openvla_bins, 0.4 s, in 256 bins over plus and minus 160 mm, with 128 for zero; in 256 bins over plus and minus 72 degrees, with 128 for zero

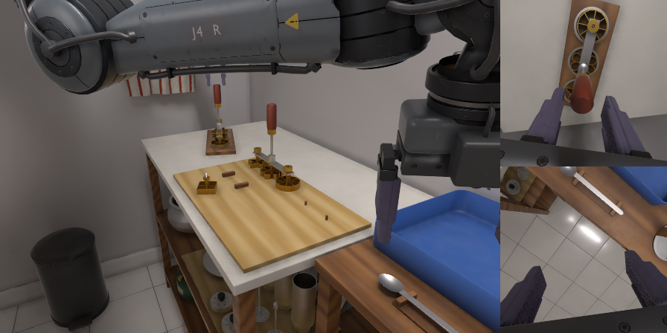R 183 60 312, 11 86 49, 96 4 -28, 94. L -127 -316 1235, 3 92 39, -99 8 -10, 45. Base. Camera 417, -3 -92 -38

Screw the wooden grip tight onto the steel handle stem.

128 128 128 128 128 128 255 102 134 75 159 133 114 195 128 128 128
